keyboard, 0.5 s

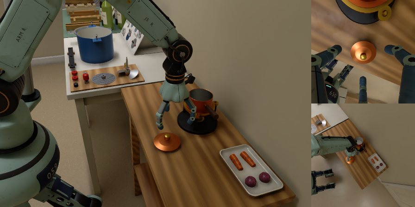R 63 526 673, 0 100 -1, 29 -1 -96, 101, tips 0 -59 147, 51 29 147, -51 29 146. Camera 626, 1 57 82, 100 -1 0

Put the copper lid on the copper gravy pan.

> a18 f31 s16
